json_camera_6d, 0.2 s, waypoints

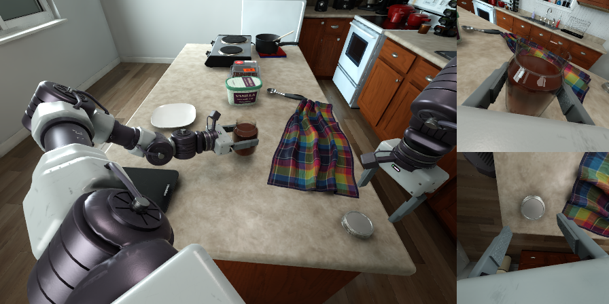R 349 110 490, -1 74 68, -26 -66 71, 88. L 69 -60 720, 89 -17 43, 44 61 -66, 82. Camera 1454, 0 -73 -68
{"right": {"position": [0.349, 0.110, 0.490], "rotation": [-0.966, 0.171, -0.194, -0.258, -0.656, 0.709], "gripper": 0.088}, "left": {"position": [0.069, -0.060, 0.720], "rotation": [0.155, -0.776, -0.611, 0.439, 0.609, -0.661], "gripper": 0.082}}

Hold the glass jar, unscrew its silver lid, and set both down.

{"right": {"position": [0.349, 0.111, 0.490], "rotation": [-0.969, 0.163, -0.185, -0.247, -0.657, 0.712], "gripper": 0.088}, "left": {"position": [0.046, -0.096, 0.756], "rotation": [0.138, -0.787, -0.602, 0.548, 0.567, -0.616], "gripper": 0.072}}
